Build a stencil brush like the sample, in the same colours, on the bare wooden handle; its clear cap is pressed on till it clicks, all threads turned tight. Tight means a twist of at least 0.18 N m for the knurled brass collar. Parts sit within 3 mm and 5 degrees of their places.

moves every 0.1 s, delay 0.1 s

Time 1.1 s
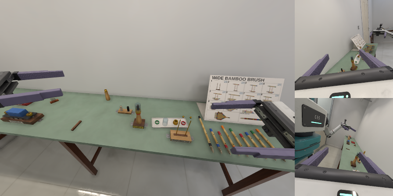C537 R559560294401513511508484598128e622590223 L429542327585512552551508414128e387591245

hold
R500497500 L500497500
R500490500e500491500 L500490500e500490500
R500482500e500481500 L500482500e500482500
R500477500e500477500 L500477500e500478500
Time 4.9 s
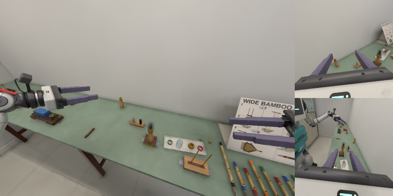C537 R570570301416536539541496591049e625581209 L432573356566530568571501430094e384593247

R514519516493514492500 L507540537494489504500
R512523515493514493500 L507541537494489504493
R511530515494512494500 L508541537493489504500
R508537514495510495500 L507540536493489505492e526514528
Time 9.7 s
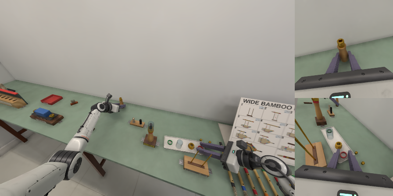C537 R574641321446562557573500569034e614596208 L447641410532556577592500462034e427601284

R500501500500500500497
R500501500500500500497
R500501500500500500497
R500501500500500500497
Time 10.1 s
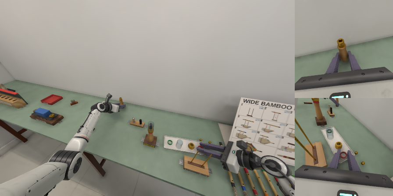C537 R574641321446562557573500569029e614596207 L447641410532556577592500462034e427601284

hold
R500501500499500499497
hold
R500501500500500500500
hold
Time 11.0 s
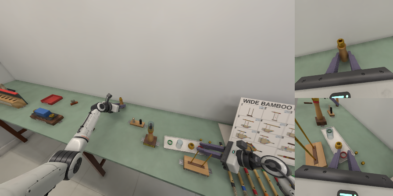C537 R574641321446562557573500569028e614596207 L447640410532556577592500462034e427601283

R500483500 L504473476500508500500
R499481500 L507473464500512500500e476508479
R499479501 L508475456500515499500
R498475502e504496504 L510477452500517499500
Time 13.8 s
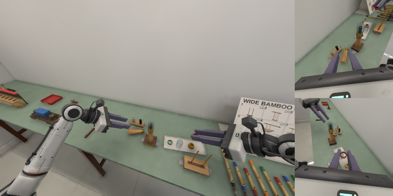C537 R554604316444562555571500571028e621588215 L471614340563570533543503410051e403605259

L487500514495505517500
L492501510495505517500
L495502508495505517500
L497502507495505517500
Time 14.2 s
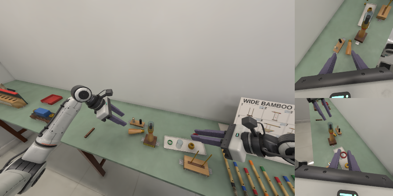C537 R554604316444562555571500571028e621588215 L465614347544587522534506406062e403595277

L500502505495505517500e511477531
L502502504495505518500e507472530
L501504503495505518500e511473527
L504506502495506517500e516477524
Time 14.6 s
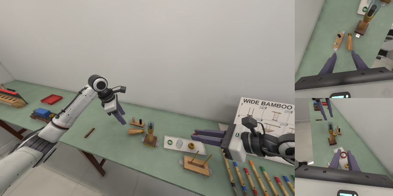C537 R554604316444562555571500571028e621588215 L465615349524596513526506404062e408585291

L510511500495506516500e522483521
L515517497496505517500e528486520
L521524493496505517500e535490517
L525527491495505516500e542497513
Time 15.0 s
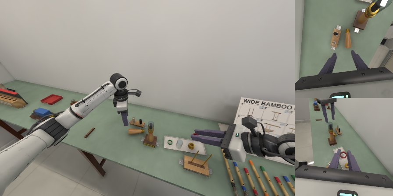C537 R554604316444562555571500571028e621588215 L469620349495600503516504401062e417576301

L523525491496504514500e541501508
L518520493497503511500
L510511496499502505500
L504504498500501501500
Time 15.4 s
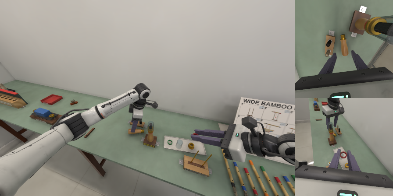C537 R554604316444562555571500571028e621588215 L477630346475597498510500400062e434576305

hold
hold
hold
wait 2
L498506500
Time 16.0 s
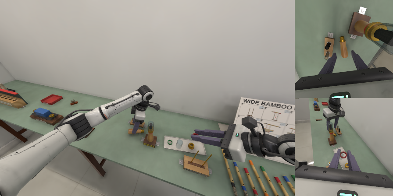C537 R554604316444562555570500571028e621588215 L479632345472596498508500400062e436576305

L496513499
L494517499
L494518499
L495517499
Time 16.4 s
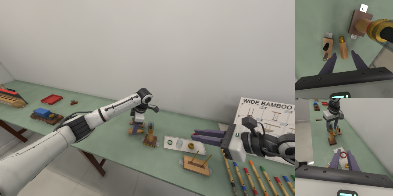C537 R554604316444562555570500571028e621588215 L478637345473596498508500400062e435578304

L496514499
L497510500
L498507500
L499504500
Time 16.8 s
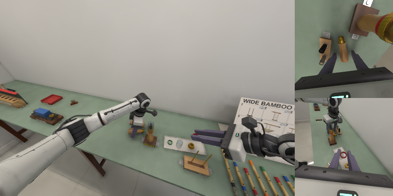C537 R554604316444562555570500571028e621588215 L476643345473596498508500400062e433581302

hold
hold
L500500500500500500462
hold
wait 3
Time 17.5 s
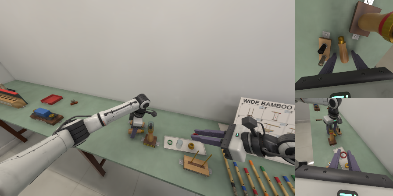C537 R554604316444562555570500571028e621588215 L475644345473596498508500400062e433581302

hold
hold
hold
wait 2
L500491500
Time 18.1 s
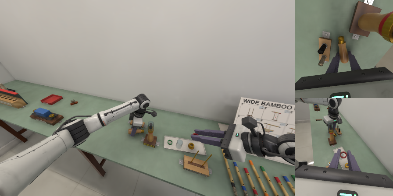C537 R554604316444562555570500571028e621588215 L475644345473596498508500400034e433581302

L500482499500500499500
L500477495501500497500
L499477489501499494500
L498485481502498489500e468504491
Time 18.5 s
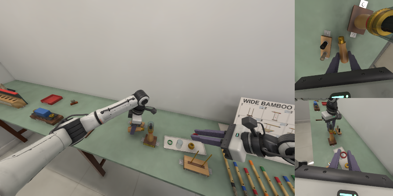C537 R554604316444562555570500571028e621588215 L476636343476597499508501400034e431580302

L498493474503498484500
L499497470503498482500
L501497469503497482500
L504497470503497482500
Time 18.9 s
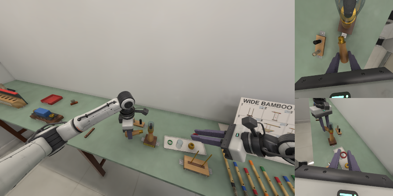C537 R554604316444562555570500571028e621588215 L475633333496600503511504401034e414584295

L507497472504497482500
L510498477504497482500
L512498481504498482500
L513498484504498482500
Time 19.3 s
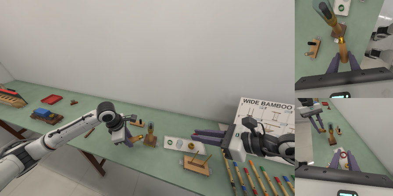C537 R554604316444562555570500571028e621588215 L478632321523597510518506402034e398588282

L514497484504497482500e472497469
L515497484504497482500
L516497484504498481500
L518497486504498481500e486506463
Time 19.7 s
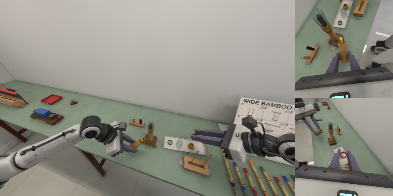C537 R554604316444562555570500571028e621588215 L485630313550584519524507403034e387587268

L518497487504498482500e495516457
L519498488504497482500e502520453
L519499490504497482500e507520453
L522500490504497482500e510518459
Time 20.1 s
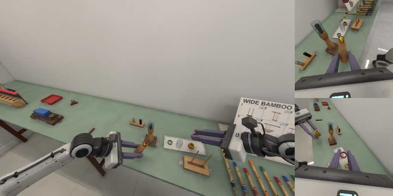C537 R554604316444562555570500571028e621588215 L493629308571566526529506405034e384592250

L527502490505497482500
L532504493505497482500
L535505496504498482500
L537505497504498481500
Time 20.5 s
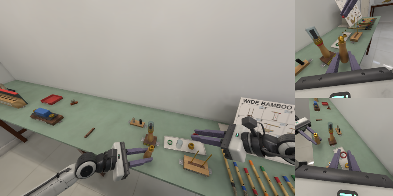C537 R554604316444562555570500571028e621588215 L506631305584542533535504406034e390600235

L535505499504498482500
L523508500503498488500e502501526
L509512501501499495500e499498520
L502513501e503502503
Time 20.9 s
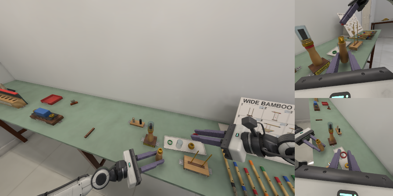C537 R554604316444562555570500571028e621588215 L518634304590521537538500408034e394603240

L500511501e508507490
L500509500e509507487
L500507500500500500522
L499504500
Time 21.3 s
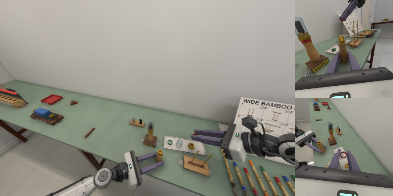C537 R554604316444562555570500571028e621588215 L518638304591521537538500407034e397605238

hold
L500501499
hold
L500500500
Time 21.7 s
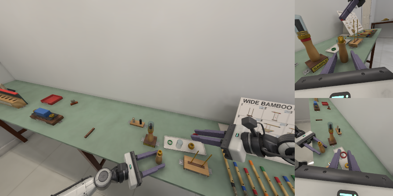C537 R554604316444562555570500571028e621588214 L518639304591521537538500407056e398606237

hold
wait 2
R493501503 L501501500499500502500e494496511
R484502504 L501500500499500503500e490493519
R473503497 L500499499499500503500e495496509
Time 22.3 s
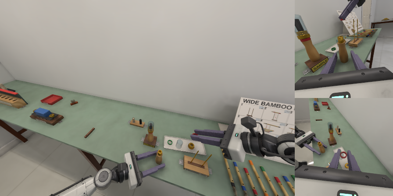C537 R553605317444562555571500571028e620589216 L518639304590522537538500407056e397605239

R466503488 L500500499498500504500e503503494
R464503482 L502500499497500506500
R465504481 L500502501497500508500
R465505480 L498503502496499510500
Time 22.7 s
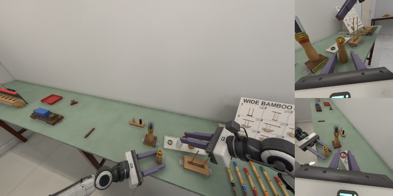C537 R540606313445562555571500571028e616594218 L519639304589529536537500407056e398606237

R465506479 L498503501496499511500
R468509477 L498503501496500511500
R472512477 L499502501496500511500
R483513481 L500501501496500510500
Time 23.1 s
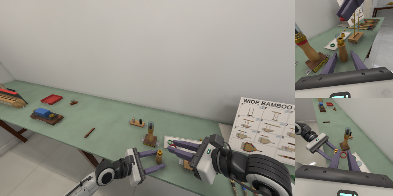C537 R525609303445562556571500571028e609600217 L518640304583545534538500407056e407611231

R495512485 L500501500496500508500
R500508492 L499501500498499505500
hold
hold
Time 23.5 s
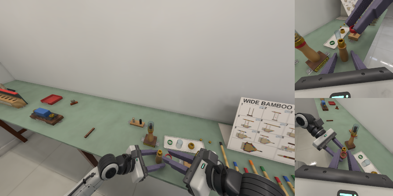C537 R521613297444562556571500571028e607603211 L518640305577556532539500408056e412613231

L500500500500501500468
hold
hold
hold
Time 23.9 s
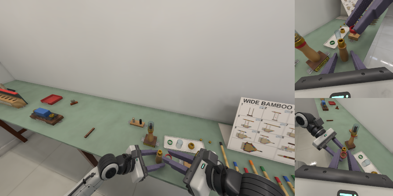C537 R521613297444562555571500571028e607602211 L517640305576556532538500408044e412613232

hold
hold
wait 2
R496501504
R492502509
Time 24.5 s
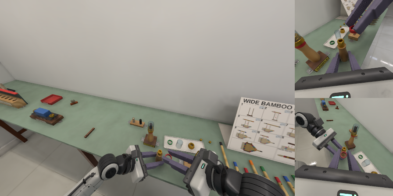C537 R521613297444562555571500571028e607602211 L517640305577556532538500408034e412613232

R488503514
R484504516
R485503514501500500500
R490502510
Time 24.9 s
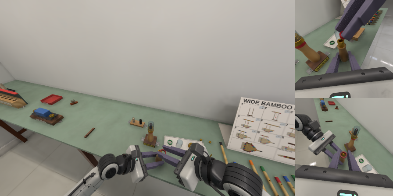C537 R515615303444562555570500571028e601606218 L517640305577556532538500408034e412613232

R495502506
R499504502
R500505500
R501505499
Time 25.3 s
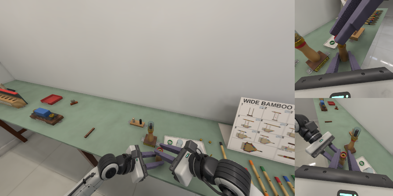C537 R513616305444562556570499571028e598608220 L518640304577556532538500408034e412613232

hold
R501501500
R500500501
R499501501
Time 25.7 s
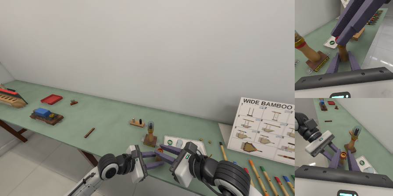C537 R513617305444562556571499571028e598608219 L518640305577556532538500408034e412613232

hold
R500502500
R500503500
R500505500
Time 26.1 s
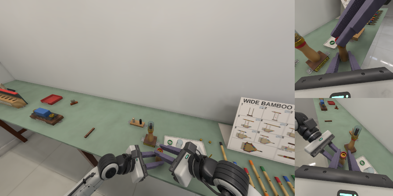C537 R513618305444562556571500571028e598608219 L517640305577556532538500408034e412613232

R500507500
R500508499
R500507499
R500505500
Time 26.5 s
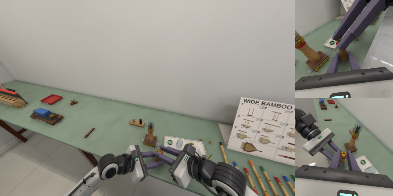C537 R513620305444562556571500571028e598608217 L517640305577556532538500408034e412613232

R500503500500500500497
hold
hold
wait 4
R500501500499500499514
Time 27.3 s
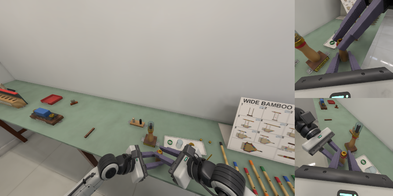C537 R513622305444561556571499571028e598608216 L518640305577556532538500408034e412613232

hold
R500501500500500500500
hold
hold
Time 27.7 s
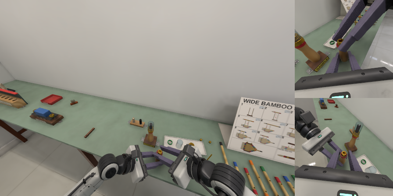C537 R513622305445562556571500571036e598608217 L518640305577556532538500408034e412613232

R500500500
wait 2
R502492498
R504484497
R507478500500498500500
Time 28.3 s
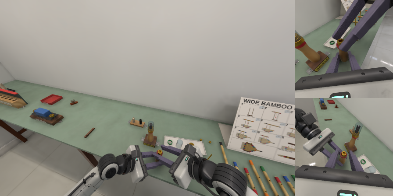C537 R514620305444562556571500571042e598608217 L518640305577556532538500408034e412613232

R511476505499496499497
R516483519499490498500
R521492533499485498500
R520495542499483499500 L501501500
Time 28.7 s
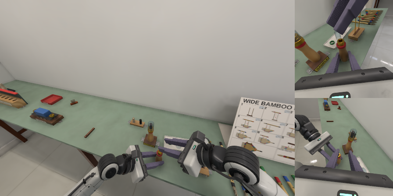C537 R517614310442563551565499576039e603605227 L517642306577556532538500407034e411615234

R514495544499483499500 L501502500e505501495
R505497545499485499500
R497499547499488499500
R489502547499490498500e471488547
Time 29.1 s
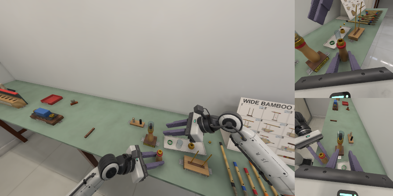C537 R524610330431565532542500591039e605594244 L518641305577556532538500408034e413614231

R482506545500491498500
R475513540500494499500
R470520535500497499500
R466526528500499499500
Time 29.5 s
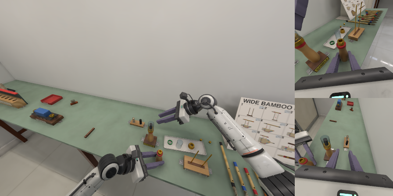C537 R515613348428566522530500595039e591587264 L518640305577556532538500408034e413614231

R465529521500499499500
R469526516
R476520512
R487512506501501499500
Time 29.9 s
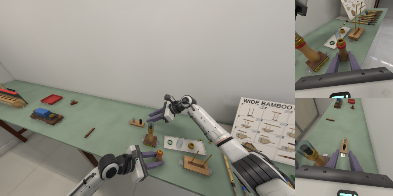C537 R500624357428567520528501596039e575584272 L518640305577556532538500408034e413614231

hold
hold
hold
hold
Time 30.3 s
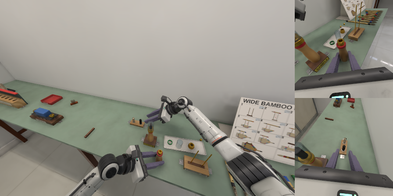C537 R498626358429567522528499596039e572584273 L518640305577556532538500408034e413614231

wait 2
R493506502500500500497
R486511504
R480514506
R480516507499500500500
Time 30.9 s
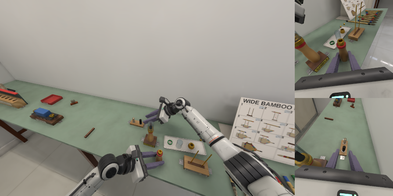C537 R496628359429567521528500596039e569584274 L518640305577556532538500408034e413614231

R483515505
R487512504
R490510503
R493507503
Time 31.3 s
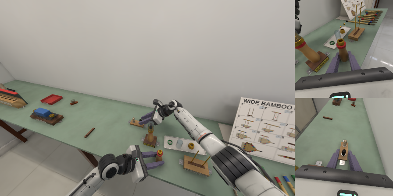C537 R488634361429567520528501596036e560581276 L518640305577556532538500408034e413614231

R497503502
R499501501501500500497
hold
R500500500500500500500
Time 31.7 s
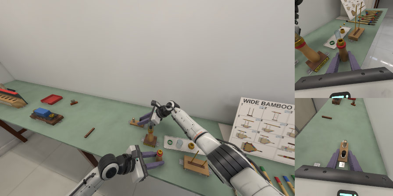C537 R486636362429567521528500596036e557580277 L518640305577556532538500408034e413614231

R500500500
R500500500500500500497
hold
R500500500500500500497
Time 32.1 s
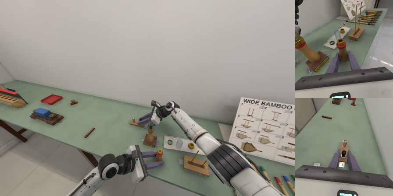C537 R486636362429567521528500596030e557580277 L518640305577556532538500408034e413614231

R500500500
R500500500500500500497
hold
R500500500500500500497
